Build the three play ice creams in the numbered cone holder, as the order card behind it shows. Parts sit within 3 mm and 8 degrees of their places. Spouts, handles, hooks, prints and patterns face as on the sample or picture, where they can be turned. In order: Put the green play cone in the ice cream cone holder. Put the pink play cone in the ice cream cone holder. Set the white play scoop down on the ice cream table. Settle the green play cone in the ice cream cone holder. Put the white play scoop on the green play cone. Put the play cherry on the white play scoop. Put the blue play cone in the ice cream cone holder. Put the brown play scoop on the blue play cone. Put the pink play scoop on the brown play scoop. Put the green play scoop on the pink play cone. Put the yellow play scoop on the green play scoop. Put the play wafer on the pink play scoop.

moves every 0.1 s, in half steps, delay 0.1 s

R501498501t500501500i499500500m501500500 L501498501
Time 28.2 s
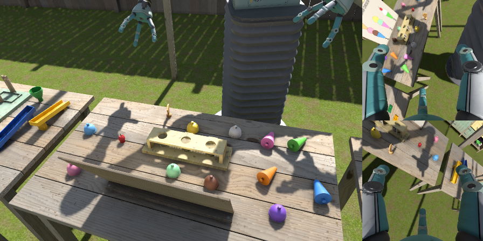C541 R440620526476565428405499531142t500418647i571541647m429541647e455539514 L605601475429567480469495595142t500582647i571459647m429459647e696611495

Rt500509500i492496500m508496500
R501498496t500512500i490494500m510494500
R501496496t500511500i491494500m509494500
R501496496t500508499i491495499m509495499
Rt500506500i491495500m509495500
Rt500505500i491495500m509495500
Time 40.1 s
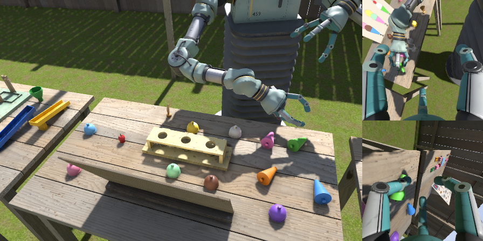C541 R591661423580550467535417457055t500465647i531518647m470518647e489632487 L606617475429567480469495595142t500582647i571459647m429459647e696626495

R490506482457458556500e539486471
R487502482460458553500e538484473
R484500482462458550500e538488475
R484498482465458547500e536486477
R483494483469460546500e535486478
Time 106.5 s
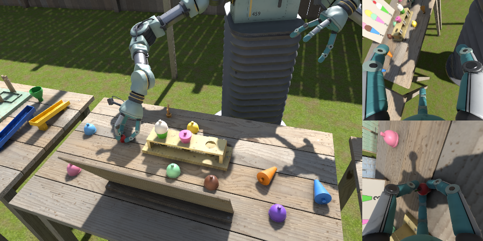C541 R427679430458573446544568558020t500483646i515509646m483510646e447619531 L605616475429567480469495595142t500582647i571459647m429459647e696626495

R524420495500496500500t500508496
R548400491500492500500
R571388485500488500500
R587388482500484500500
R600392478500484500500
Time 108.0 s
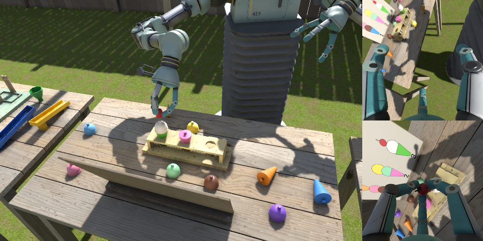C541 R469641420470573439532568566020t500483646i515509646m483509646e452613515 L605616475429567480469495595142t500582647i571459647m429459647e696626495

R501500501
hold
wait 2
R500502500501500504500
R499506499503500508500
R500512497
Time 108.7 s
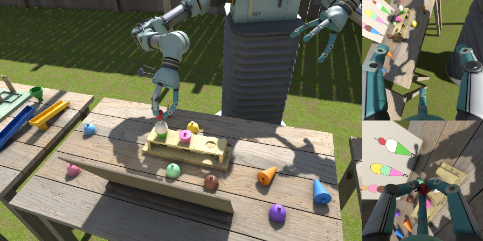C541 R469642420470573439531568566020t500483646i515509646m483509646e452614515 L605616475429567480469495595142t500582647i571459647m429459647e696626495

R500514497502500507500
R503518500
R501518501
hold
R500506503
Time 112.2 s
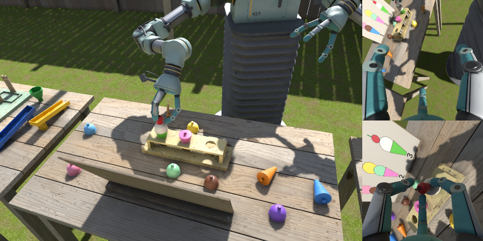C541 R469647420467573440528568567040t500472647i524514647m476514646e452616515 L605616475429567480469495595142t500582647i571459647m429459647e696626495

R524424518492502503500
R517416480483506503500
R508416441476508507500
R500420417472510506500
R498432417473508507500
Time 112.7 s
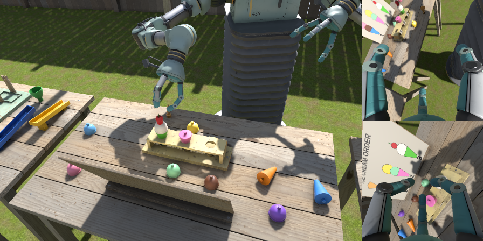C541 R472633418464566434529575560040t500472647i524514647m476514646e453613513 L605616475429567480469495595142t500582647i571459647m429459647e696626495

R496446432479506505500
R497464455487504504500
R500478477
hold
R501494499
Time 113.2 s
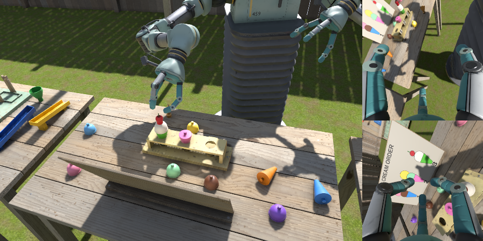C541 R471624407460558429528581551040t500472647i524514647m476514646e458613504 L605616475429567480469495595142t500582647i571459647m429459647e696626495

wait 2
L501498499t500496500i496502500m504502500
L501498496t500488500i489506500m511506500
L501498496t500488500
Lt500490500i491506500m509506500
Lt500493500i491506500m509506500
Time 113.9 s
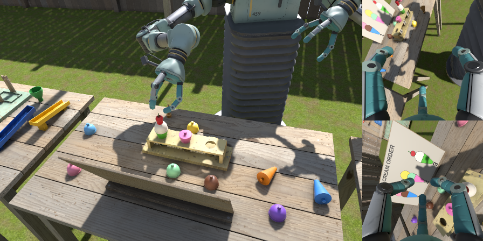C541 R471624406460558429528582550040t500472647i524514647m476514646e459613504 L605617475429567480469494595125t500571647i561465647m439465647e696626495

Lt500495500i490506500m510506500
Lt500495500i490505500m510505500
Lt500494500i490505500m510505500
Lt500493500i490506500m510506500
Lt500492500i490506500m510506500
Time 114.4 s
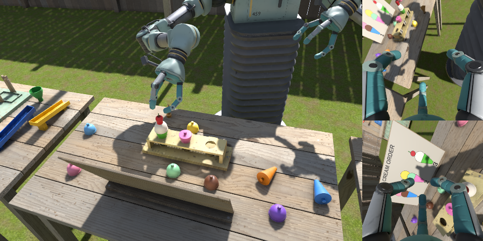C541 R471624406460558429528582550040t500472647i524514647m476514646e458613504 L605617474429567480469495595101t500563647i549472647m451472647e696626495

L501496504t500492500i490506500m510506500
Lt500491500i490506500m510506500
Lt500491500i491505500m509505500
Lt500492500i495503500m505503500
Lt500489500i496502500m504502500
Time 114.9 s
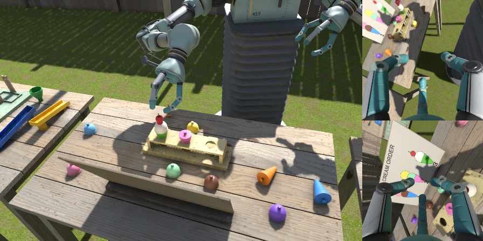C541 R471624406460558429528582550040t500472647i524514647m476514646e458613504 L606616475429567480469495595070t500550647i535480647m465480647e696626495

Li499501500m501501500
Lt500494498i490506497m510506497
Lt500496500i499501500m501501500 B501500499
Lt500494499i493504498m507504498 B506499493
Lt500487497i488507496m512507496 B515498482
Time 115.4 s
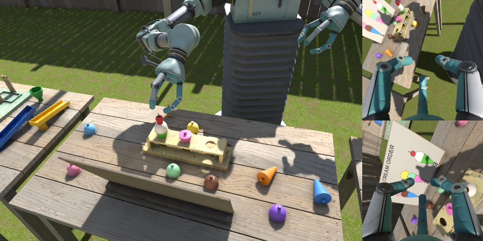C541 R471624406460558429528582550040t500472647i524514647m476514646e458613504 L606616475429567480469495595051t500538646i527485646m473485646e696626495

Lt500499500i503498500m497498500 B527496468
R497504494500500500500 Lm494496502 B538493456
Li510494503m490494503 B546491447
Lt500502501 B551490441
B552490439
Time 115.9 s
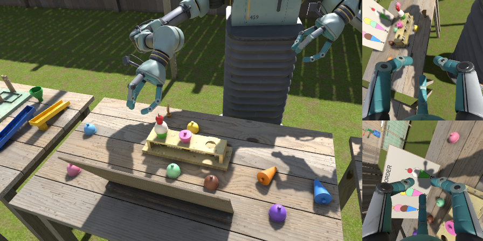C541 R451624406451558434534582547040t500472647i524514647m476514646e449613504 L592616458427567489480494598052t500535646i529483646m471483646e684626468

L500494508 B550491441
B545492446
B539493454
B530494465
B519497478
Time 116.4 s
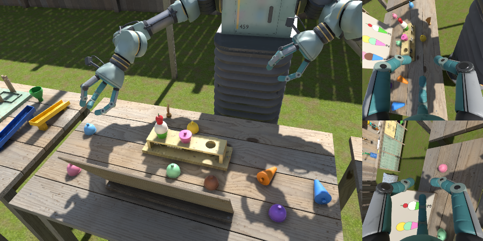C541 R413624412439558446543582538040t500472647i524514647m476514646e431613510 L562616434426567505501494600055t500535647i531482647m469482647e653625422

hold
hold
hold
hold
hold
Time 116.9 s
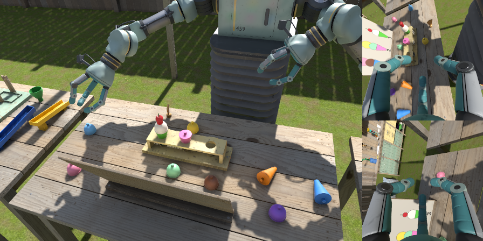C541 R409623415437557447544582537040t500472647i524514647m476514646e430613510 L559616432426567506504495600055t500535647i531482647m469482647e651625419

hold
hold
hold
hold
hold
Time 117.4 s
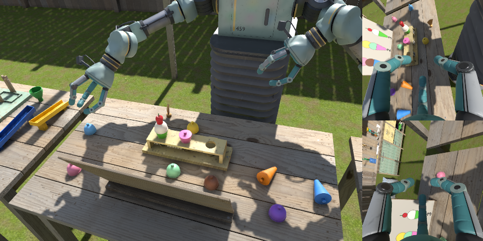C541 R409624414437557447544582537040t500472647i524514647m476514646e430613510 L558616431426567506504495600055t500535647i531482647m469482647e651625419

hold
hold
hold
L500498500503498500500
L498500493508494497500
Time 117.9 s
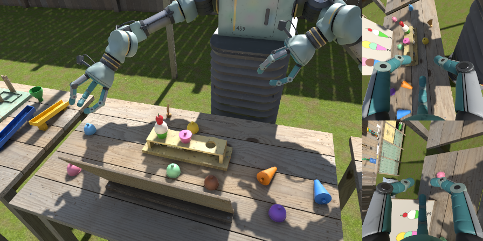C541 R409624414437558447544582537040t500472647i524514647m476514646e431613510 L558616431426567506504495600055t500535647i531482647m469482647e651625419

L493504482517486494500
L487508468525478491500e489492492
L482512455535470487500e487486487
L479518444544460484500e486482486
L477524432552452478500e481480482
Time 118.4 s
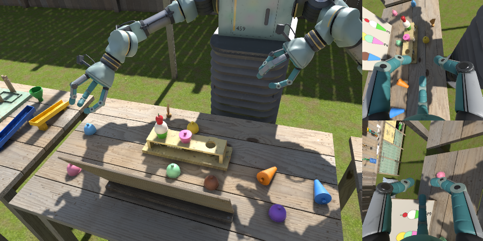C541 R409624414437557447544582537040t500472647i524514647m476514646e431613510 L556618426429570508491480598055t500535647i531482647m469482647e649624417

L475534423558442475500e479478482
L476542413562434471500e473474479
L480552405565424465500e473472479
L486562397566418461500e469470478
L493570393565410457500e467464476
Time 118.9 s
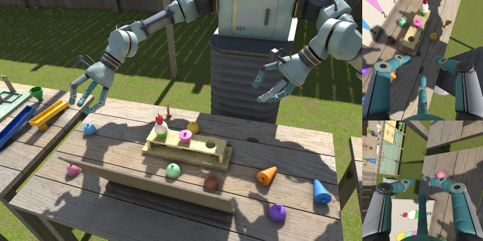C541 R409624414437557447544582537040t500472647i524514647m476514646e431613510 L552625412437577511454452575055t500535647i531482647m469482647e645620414

L506578388562402454500e467462476
L517580385557396453500e469460478
L531582385553392451500e469458478
L544580386546390450500e467458479
L558576389540388450500e469458481
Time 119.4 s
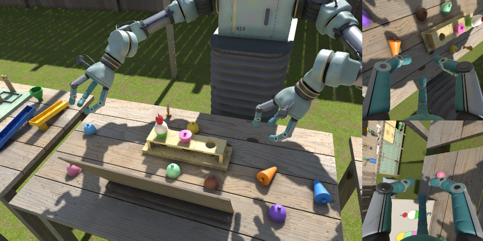C541 R409624414437557447544582537040t500472647i524514647m476514646e431613510 L553640390456589512411455507055t500535647i531482647m469482647e639613410

L571568393532388450500e467460482
L581556397525390452500e470458485
L587546406519394455500e472460486
L589536414512400459500e476460488
L591526424508408463500e477466489
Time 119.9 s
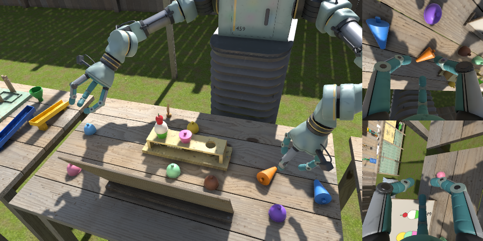C541 R409624414437557447544582537040t500472647i524514647m476514646e430613510 L567654368479597510425491435055t500535647i531482647m469482647e634605407

L587516434504418467500e479468490
L579508445501428470500e479474493
L567504457498442476500e482476493
L553500468498454482500
L538498478498468487500
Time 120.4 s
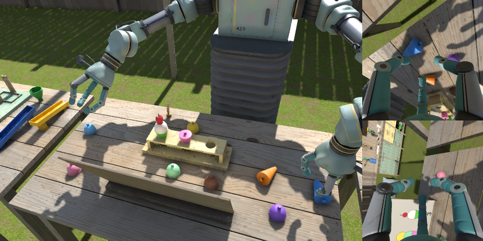C541 R409624414437557447544582537040t500472647i524514647m476514646e430613510 L584659355496600507471506405055t500535647i531482647m469482647e632599405

L522496488
hold
hold
hold
L503502503
L501518504
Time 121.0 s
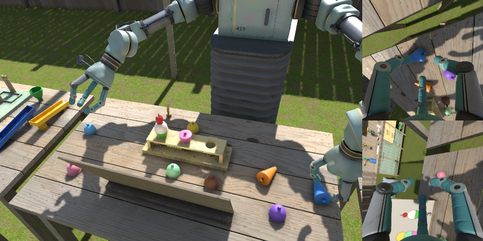C541 R409624414437557447544582537040t500472647i524514647m476514646e430613510 L589659352501600507485507401055t500535647i531482647m469482647e631597405

L501538504499500501500
L501558504
L503570506
L502570507
L502564507
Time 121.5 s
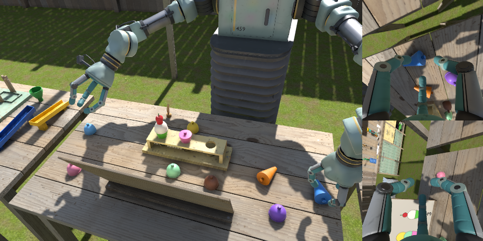C541 R409624414437557447544582537040t500472647i524514647m476514646e430613510 L589666352501600506485506401055t500535647i531482647m469482647e631601405

L502550507
L501538504
L501522504
hold
hold
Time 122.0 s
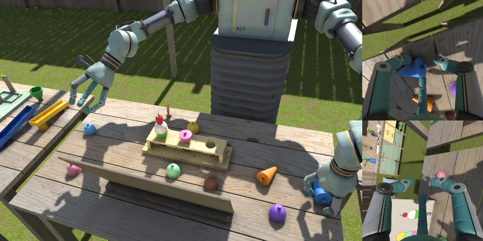C541 R409624414437557447544582537040t500472647i524514647m476514646e430613510 L589677353501600506485506401055t500535647i531482647m469482647e630607406

hold
L503498503
hold
Lt500491500i492504500m507504500
Lt500488500i489506500m511506500
Lt500488500i489506500m511506500
Lt500488500i500500499m500500499
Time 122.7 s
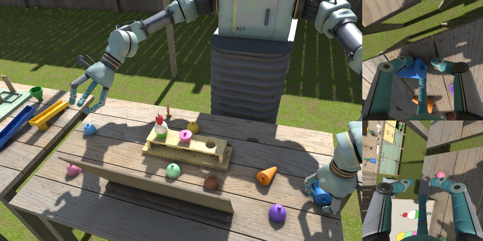C541 R409624414437557447544582537040t500472647i524514647m476514646e430613510 L589677353501600506485506401042t500526647i526485647m474485647e630608406

Lt500488500m499499499
Lt500492500i495501499m505501499
L500498503t500500498i490505498m510505498
Lt500499497i485509496m515508496
Lt500497496i484509494m516509494
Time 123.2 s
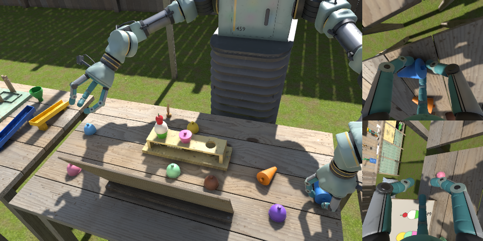C541 R409624414437557447544582537040t500472647i524514647m476514646e430613510 L589677353501600506485506401034t500518646i525488647m474487647e630608406

Lt500494497i485506495m515506495
L500486503t500494497i485504495
L500464503
L489442511499508507500
L469428526497516517500
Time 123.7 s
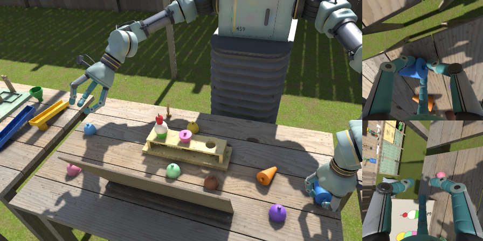C541 R409624414437557447544582537040t500472647i524514647m476514646e430613510 L589675353501600506485506401033t500518645i525488647m474488647e630607406

L450430540495526528500t500495498
L436440552493532535500
L433450555492534537500
L433458555491534538500
L434462550489534537500
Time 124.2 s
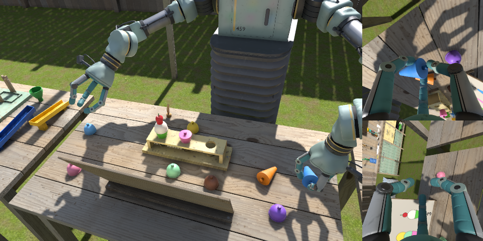C541 R409624414437557447544582537040t500472647i524514647m476514646e430613510 L576662362480598503465496407033t500518645i525488647m474488647e640605408

L437464547488534538500
L438466549486534537500
L441468546483534537500
L443470547482532538500e516540515
L441472546481532537500
